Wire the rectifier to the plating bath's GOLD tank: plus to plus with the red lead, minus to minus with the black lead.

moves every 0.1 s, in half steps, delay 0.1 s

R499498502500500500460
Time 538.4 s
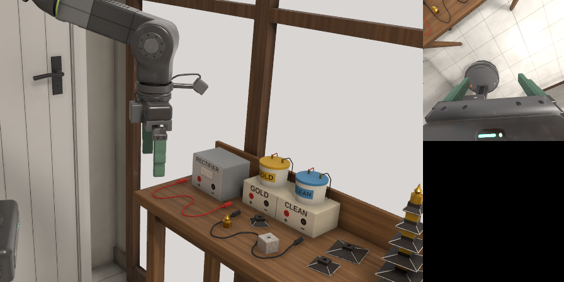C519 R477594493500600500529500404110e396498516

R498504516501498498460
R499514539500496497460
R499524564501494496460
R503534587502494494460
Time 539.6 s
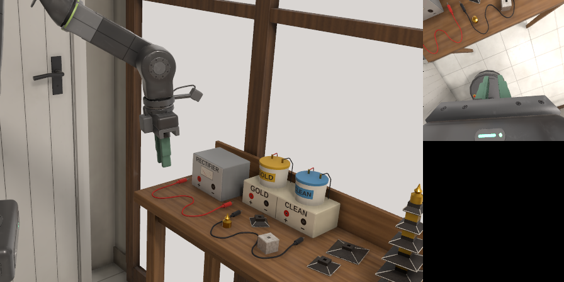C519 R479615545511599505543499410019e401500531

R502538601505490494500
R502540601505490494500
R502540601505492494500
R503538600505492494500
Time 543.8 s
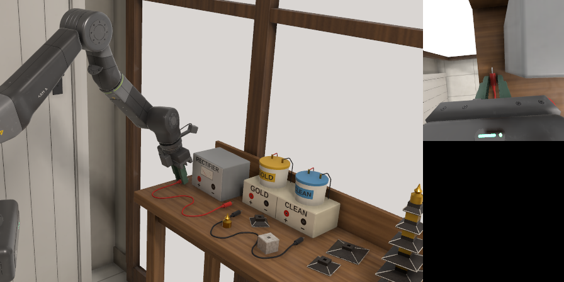C519 R485670645525594523567500425019e423546593

R498498499
hold
hold
hold
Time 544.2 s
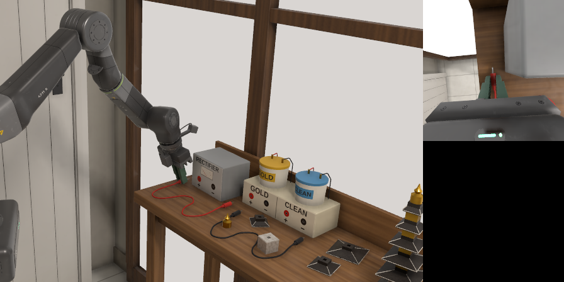C519 R485670645525594522567500425011e423546593

R494474498
R487448490
R481434461500502500500
R483438435500504500500
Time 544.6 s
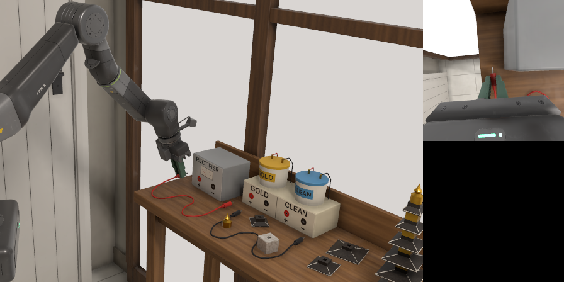C519 R483661642526594522566500425011e420538589

R511468428500506500500
R538504436500506500500
R543526459500504500500
R531526478500502500500
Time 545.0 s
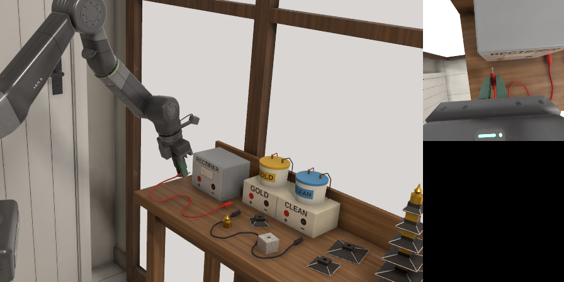C519 R489660629526594522563500423011e423535583

R517518490
R506508495501502498500
hold
R500498497
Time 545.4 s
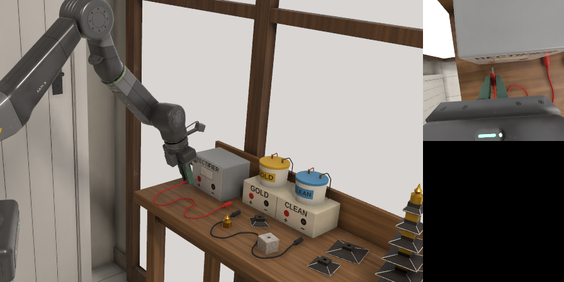C519 R491663628527594522562500422011e425537583

hold
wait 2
R505498504499498502500
R510498507
R513498510
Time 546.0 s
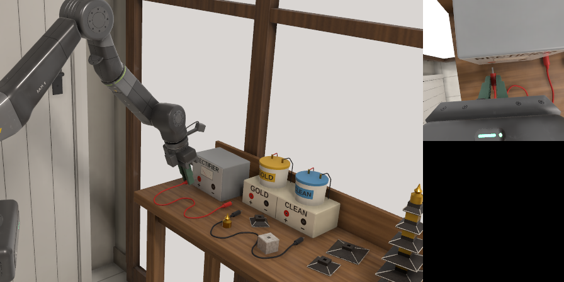C519 R492663629526594521563500422011e426538583

R512498507
R512498507
R511498508
R513498510
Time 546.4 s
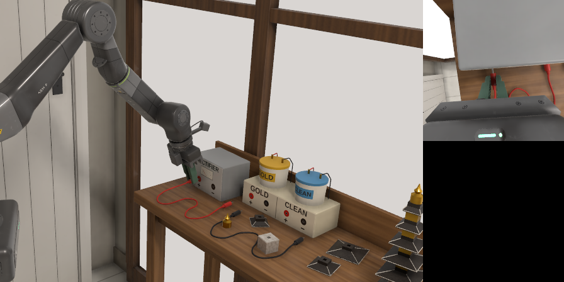C519 R495663631526594521563500423011e427540584

R514498511
R518498513
R518498513
R514498511
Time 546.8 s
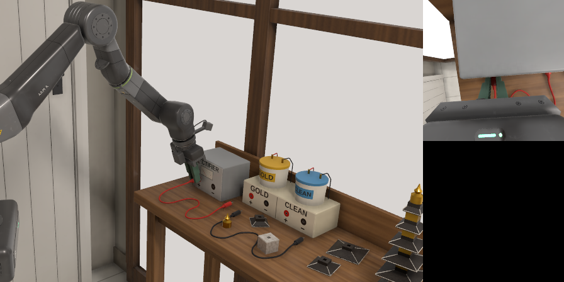C519 R496663632525595520563500422011e428541585

hold
hold
R508498503
R500498497
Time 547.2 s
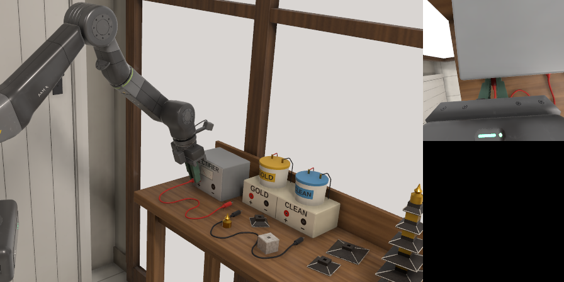C519 R496663632525595520563500422011e428541585

R498498496
hold
hold
hold
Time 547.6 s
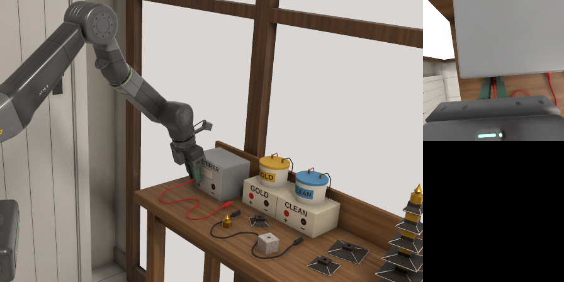C519 R496663632526594521563500422011e428540585

R500498497501500498517
hold
R500498497500500500500
hold
hold
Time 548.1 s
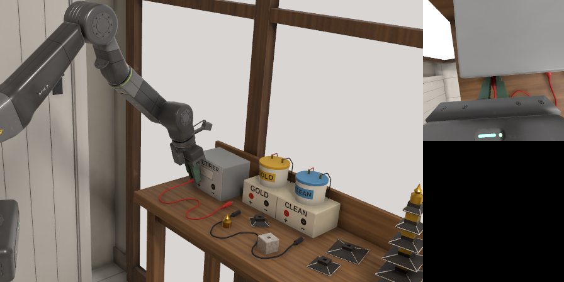C519 R496663632526594522563500423017e428540584

hold
hold
hold
R492478491
R489460482
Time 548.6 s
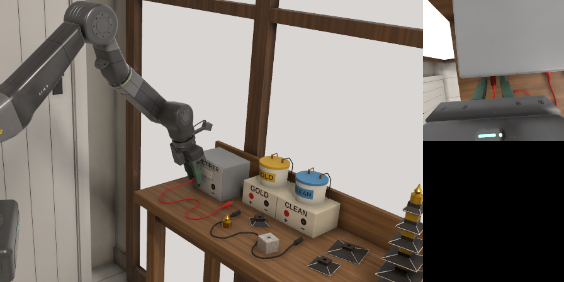C519 R496661631526594521563500423028e427539584

R509460462500498500500
R533474442500494500500
R551488431500492500500
R558494429500492500500
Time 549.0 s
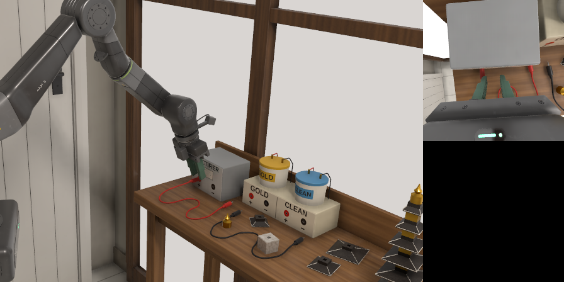C519 R502655620525594522566500425028e430534576

R561498428500492500500
R561498425500492500500
R561500425501492498500
R558502429500492497500
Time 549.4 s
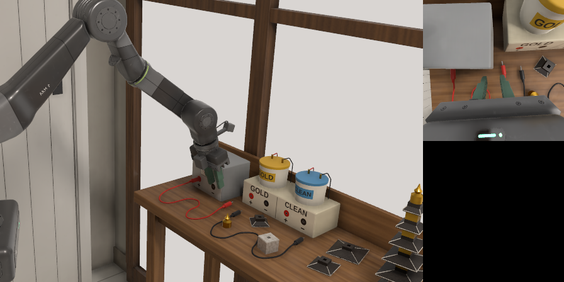C519 R515656605524594525571500429028e438535567

R554504438498494499500
R544506448500494500500
R529504464500496500500
R517502478500498500500
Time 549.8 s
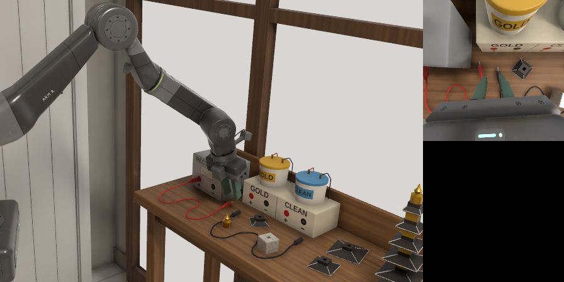C519 R525657593523594525574500432028e445539560

hold
R501500496
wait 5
R499498502
hold
